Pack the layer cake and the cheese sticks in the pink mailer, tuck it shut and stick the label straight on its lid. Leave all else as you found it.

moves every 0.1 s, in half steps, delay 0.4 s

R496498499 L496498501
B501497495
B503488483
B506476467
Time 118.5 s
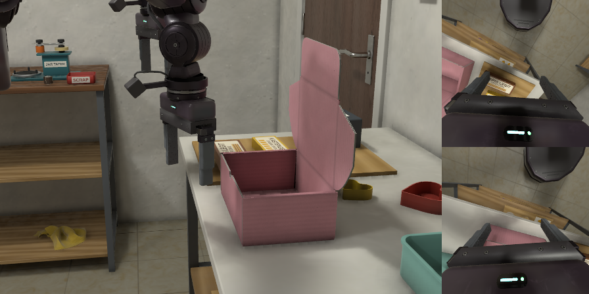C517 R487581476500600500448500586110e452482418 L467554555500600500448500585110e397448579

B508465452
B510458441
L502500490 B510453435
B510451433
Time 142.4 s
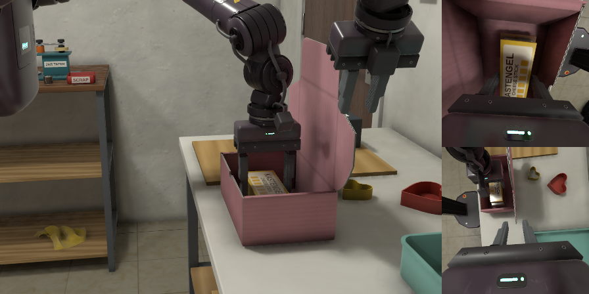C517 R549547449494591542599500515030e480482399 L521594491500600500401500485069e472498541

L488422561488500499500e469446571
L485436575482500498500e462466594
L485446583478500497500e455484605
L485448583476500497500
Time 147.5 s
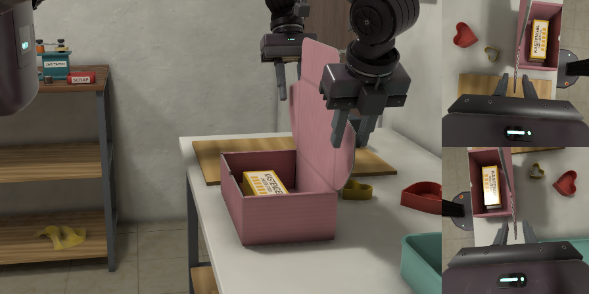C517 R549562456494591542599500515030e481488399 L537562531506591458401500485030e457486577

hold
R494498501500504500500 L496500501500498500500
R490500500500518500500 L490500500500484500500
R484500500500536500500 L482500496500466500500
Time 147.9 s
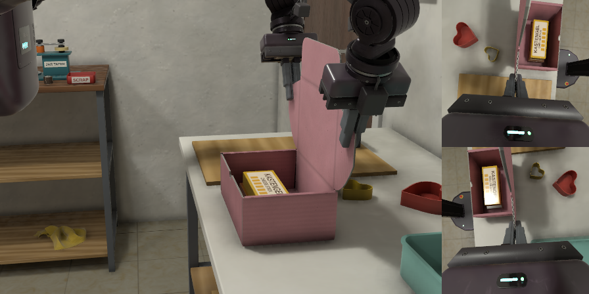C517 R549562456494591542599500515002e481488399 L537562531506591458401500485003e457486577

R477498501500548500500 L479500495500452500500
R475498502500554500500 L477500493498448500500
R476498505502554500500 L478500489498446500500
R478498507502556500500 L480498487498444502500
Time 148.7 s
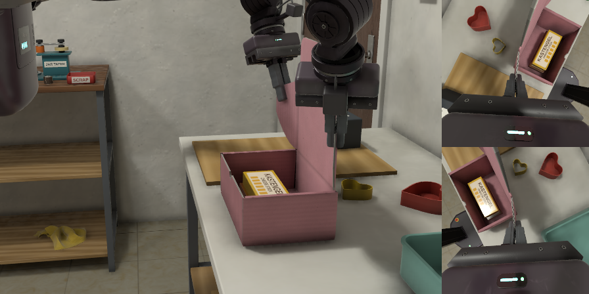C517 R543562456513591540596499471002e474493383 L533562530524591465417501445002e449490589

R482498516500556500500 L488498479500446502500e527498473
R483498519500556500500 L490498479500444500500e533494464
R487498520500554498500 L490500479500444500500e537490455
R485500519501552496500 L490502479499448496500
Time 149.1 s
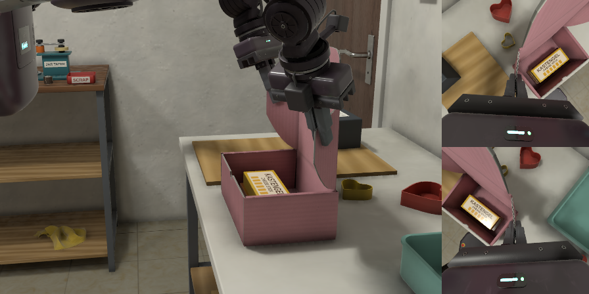C517 R540562459528591531575500434002e472495380 L529562526537590478448500415002e448491590

R480506516506548485500e518494531 L484506480499454485500e525492465
R471514512507540471500 L475514482500462471500e520486466
R462522504509522459500 L466522486503476460500e513494480
R462528497509506453500 L461528491505492452500e511510488
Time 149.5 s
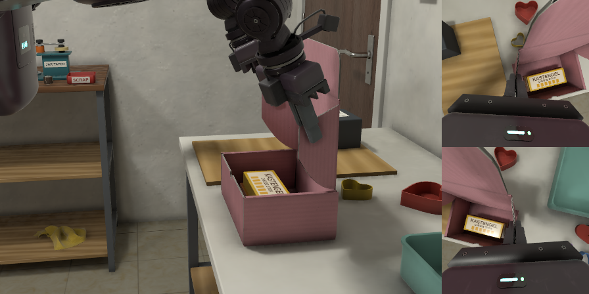C517 R537562463539590517541500409002e476494385 L528562522543590495488500401002e454489584

R468526495505500458500 L468528495505498458500
R476522497505500470500 L476522497505500470500
R486512499502502482500 L486514499502500482500
R492504500502502492500 L492506500500500492500
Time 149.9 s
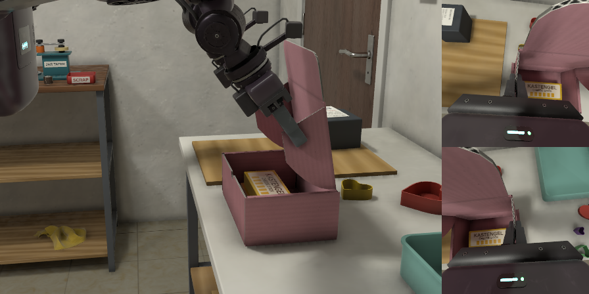C517 R531565465561579508513500401002e478494388 L523565518561579509516500401002e458487577

R496500501500500498500
hold
hold
hold
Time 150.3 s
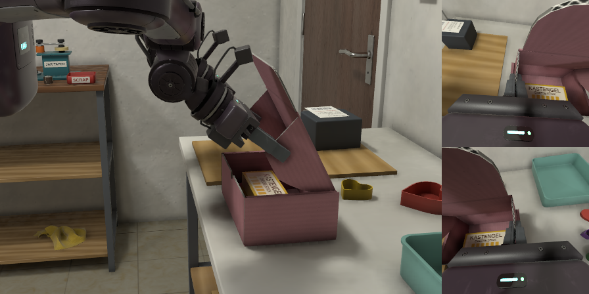C517 R526570464579561511513501401002e477500385 L518569517578561512516499401002e461491574

hold
R498498502
hold
hold
L496498501500498500522
hold
R498498502
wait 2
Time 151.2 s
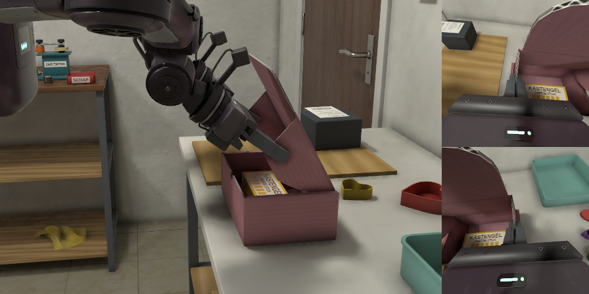C517 R526570464579560511513501401002e477501385 L518570517579560512516499401002e461491574

hold
L486490497e499484496
L464474494e501472486
L451464497486500499500
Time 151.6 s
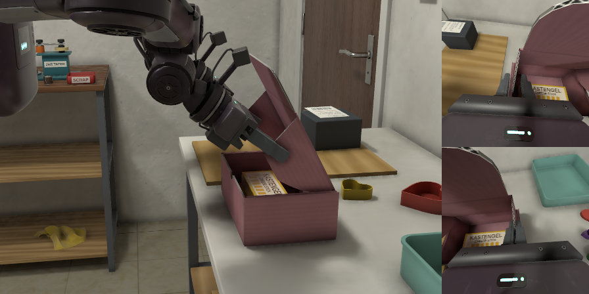C517 R526570464579560511513501401002e477500385 L518570517579560513516499401024e461491574

L452462505461498499500
L458468513445498500500
L469476518440498501500
L479480518439498505500
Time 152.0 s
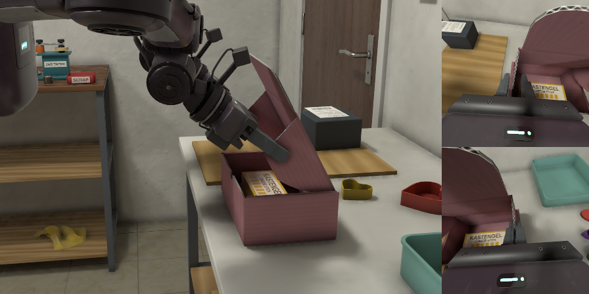C517 R526570464579561511513501401002e477500385 L515567516579560512516499401024e461488572

L484480517437500508500
L484476515430500511500
L486474517427500516500
L488474518427502522500
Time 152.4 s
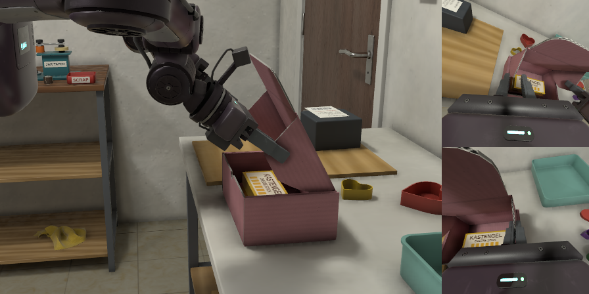C517 R526570464579560511513501401002e477500385 L506561518579561492518464408024e441491596

L494472515430504527500
L503470513431506531500
L510470509434508538500
L514470503437508541500
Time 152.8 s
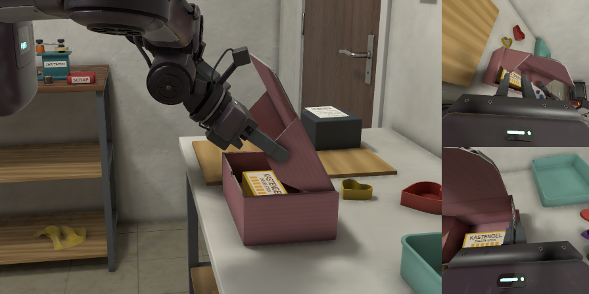C517 R526570465579561511513501401002e477500385 L503556522573556462524426438024e409503611

L519470496441510544500e540492497
L522472493444514549500e559488495
L527472490447518551500e574490492
L530472486451520552500
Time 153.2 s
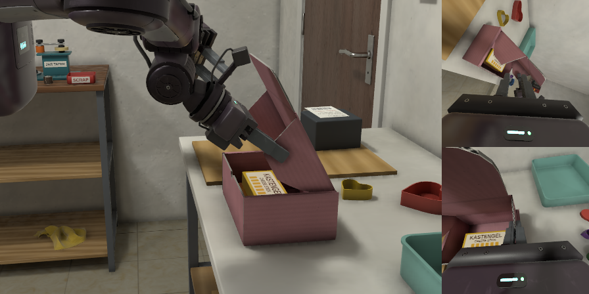C517 R526570465579561511513501401002e477501385 L503550525559545432544412480024e398506611

L528480467464516541500
L527492447480508524500
L519500443491504510500
L511502453
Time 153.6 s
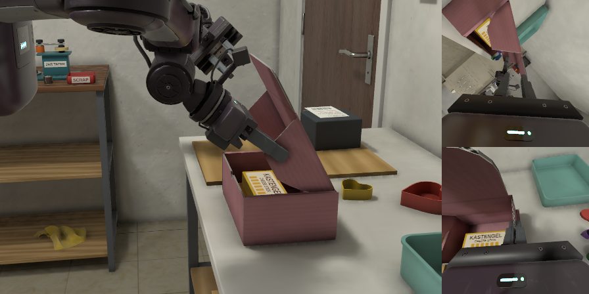C517 R526570465579561511513501401002e477501385 L509544524538528412573432509024e409504610

L507502471
L501500486
L499500496
hold
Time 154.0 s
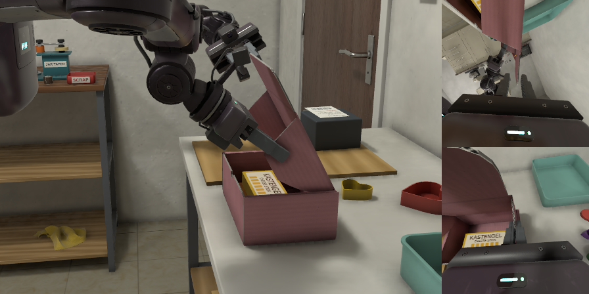C517 R526570465579561511513501401002e477500385 L515542515525518405587452513024e424506607

hold
hold
hold
L498498498
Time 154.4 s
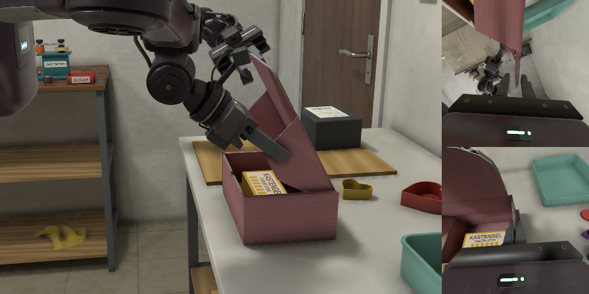C517 R526570465579561511513501401002e477500385 L516542511525518405586452514024e426506606

hold
hold
R498498500500500498518 L498500500500500500476
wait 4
L497498497
hold
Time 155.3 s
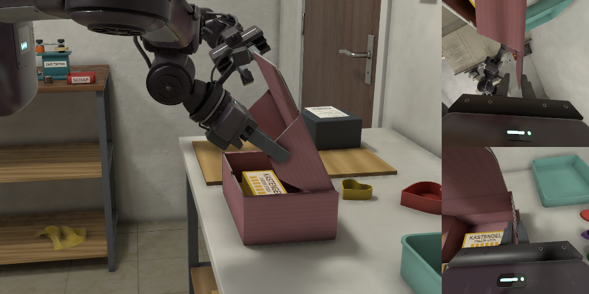C517 R526570465579560511513501401016e477501385 L517542511525518405586452514024e427506606

hold
R496498499
R482488498
R460472495
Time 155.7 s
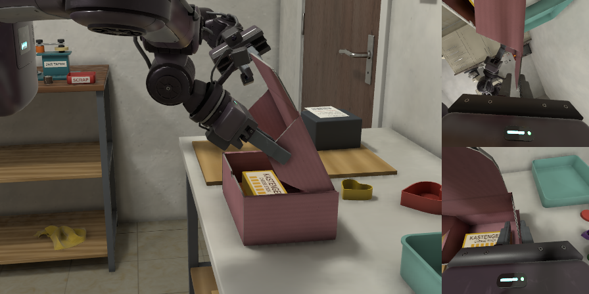C517 R526570465579560511513501401020e477501385 L517542511525517405586452514009e427506606

R450462486511512513500e500466508
R449462474526526529500e486432497
R459470462535538537500e468422478
R473482455538546541500e456434467
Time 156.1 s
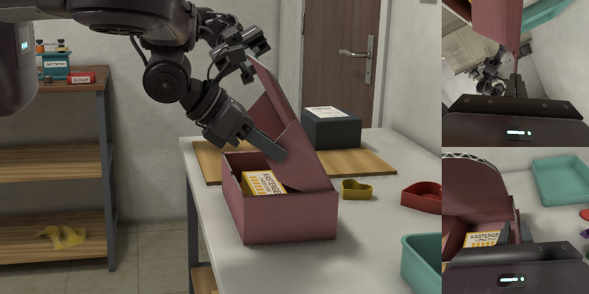C517 R524568464579560511513501401020e477500385 L517542511525518405586451514002e427506606

R484486455535552545500e459452466 L492504498503500488500
R487484458533554544500e465472474 L484510498505500470500
R492482465527556541500e477476484 L474518496508500457500
R500482471523556542500e487468503 L468524497509500445500
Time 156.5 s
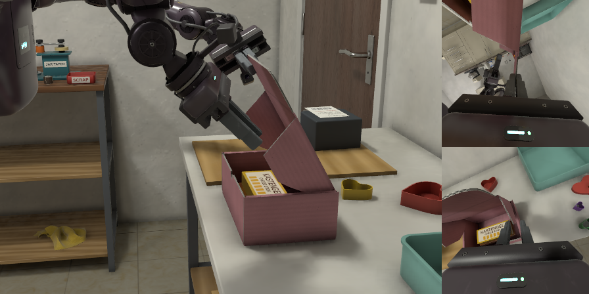C517 R514561458567574509490521403020e474489384 L517542511525518405586451514002e427506606

R513482487519558541500e502458527 L468528497510500439500
R522482503515560540500e517454553 L470532497510500437500
R527484516510562539500e531464571 L474534496510500437500
R528486523506560538500e535470582 L476536497510500437500
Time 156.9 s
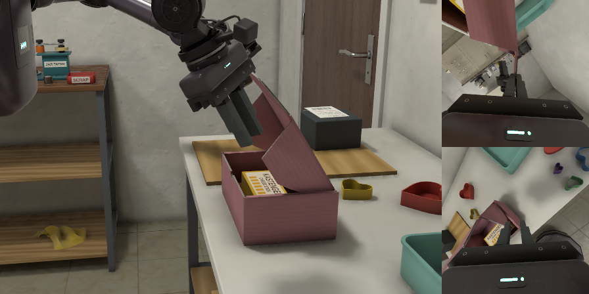C517 R512558450543590505443531424020e466480377 L512545510529515405572431511002e424507607

R526488522503550531500e532476577 L480536497510500437500
R523488518501538523500e524484565 L482538498510500437500
R512494509499522512500e514492544 L486538499510500437500
R503496503499508504500 L488538497510500437500
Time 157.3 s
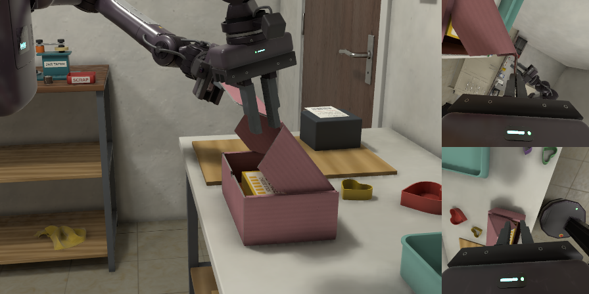C517 R518555451515599501409514462020e468472386 L506552510534506406533406505002e420510608

L492538498510498437500e537526482
L495536497510498437500
L498536498510498437500
L500534498510500439500
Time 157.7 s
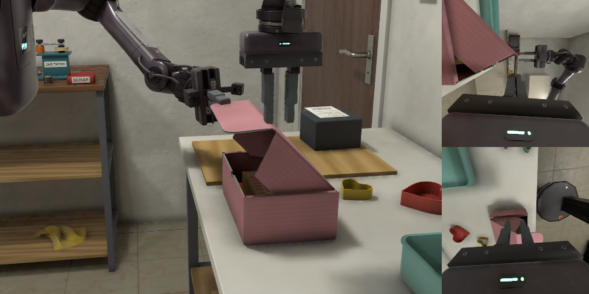C517 R522553455500600500401500486020e473468400 L503560509534496406486401499002e423514607

R496500499 L500528498508500448500
L500520498507500463500
L500510498505500477500
L500504498503500488500
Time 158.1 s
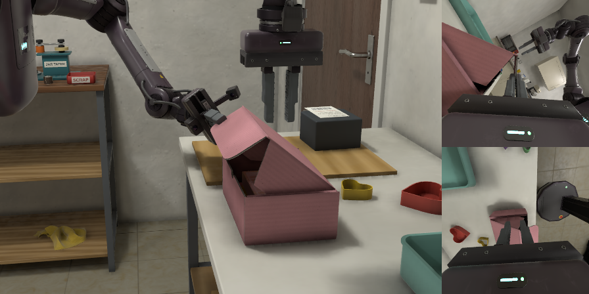C517 R522553455500600500401500486020e473467400 L502569509531487406442419492002e430521603

L498500498501500494500
hold
hold
hold
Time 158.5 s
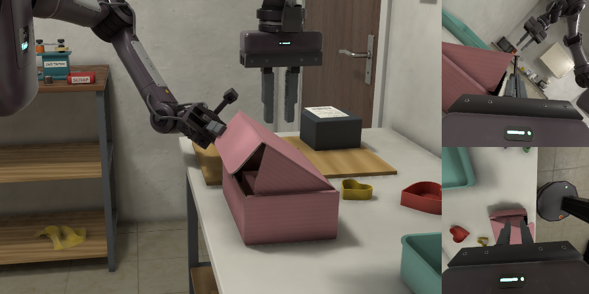C517 R522553455500600500401500486020e473467400 L503572509527484405424436489002e434526599

hold
R497500495
R497500493
hold
R498498498
hold
R498498500500500500540
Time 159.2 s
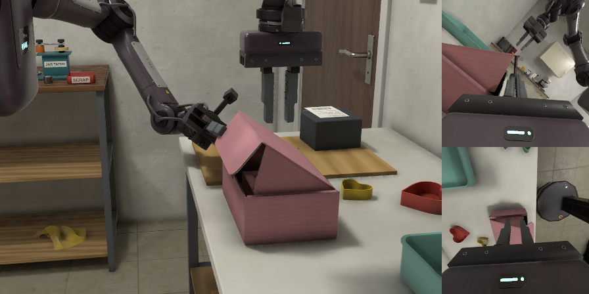C517 R522553455500600500401500486020e473467400 L503573509527483405423437489002e434526599

R494500517500500500540
R488500542500500498540
R484500568500500498540 L498498498
R480500588500500498540
R480500598500498498540e515494577
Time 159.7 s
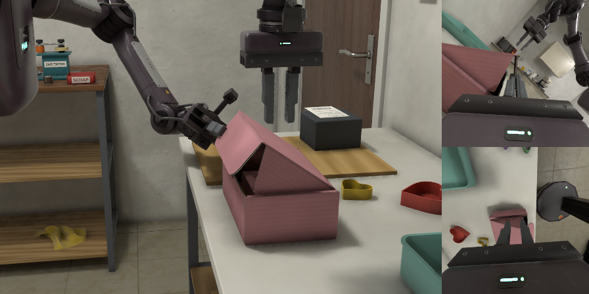C517 R522553455500600500401500486020e473467400 L503573509527483405423437489002e434526599

R479500600500498498527e505484585
R479500600501500496500e503490585
R480504598e506506583
R483526584502500498500e510522574
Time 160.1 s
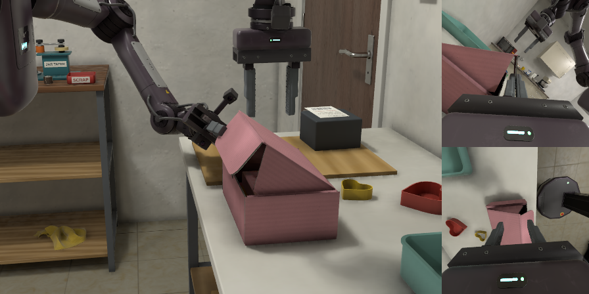C517 R520553469501600500401501486058e476468409 L503573509527483405423437489002e434526599

R487556567
R493566539
R497562514
R500548498
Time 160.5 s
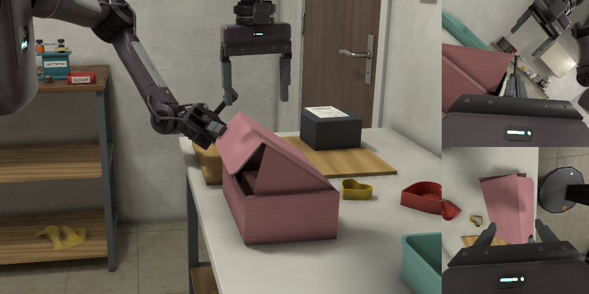C517 R515554491503600500401503485085e477466427 L503573509527483405423437489002e434526599

R499534496
R498518498
R498508498
R498502498
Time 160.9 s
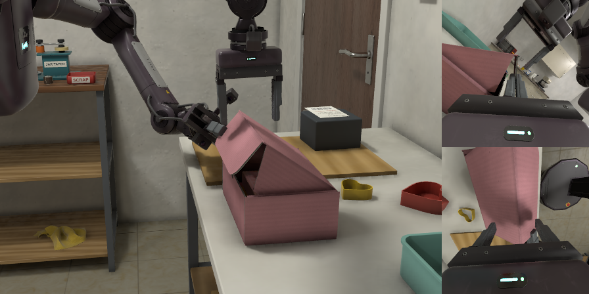C517 R514567502503600500401503485085e480474436 L503573509527483405423437489002e434526599

hold
hold
L497498497500500498511
hold
